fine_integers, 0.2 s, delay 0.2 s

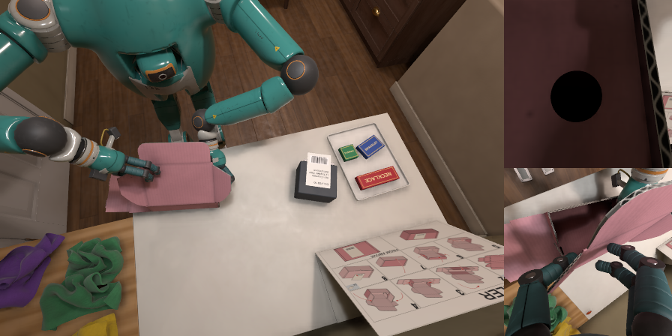R 473 -80 170, 11 39 -92, 30 87 40, 33, tips 0 -23 143, 12 35 146, -12 18 137. L 529 92 34, 81 -6 -58, 6 100 -1, 4, tips 0 12 128, 12 -9 129, -12 -9 127. Base. Camera 736 158 751, -35 8 -93, 24 97 0
47318,-7951,16965,4913,29939,6324,3286,0,-2340,14285,1152,3550,14647,-1151,1762,13746,52925,9225,3426,630,21935,-502,445,0,1240,12848,1151,-927,12938,-1152,-904,12687,0,0,0

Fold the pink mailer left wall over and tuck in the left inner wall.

47099,-10282,16710,4773,29991,6204,3960,0,-3082,13247,1152,3116,13427,-1151,2289,13009,52984,9389,3330,554,21938,-422,24,0,-455,11750,1151,420,12052,-1151,705,11786,-1,-5,-1
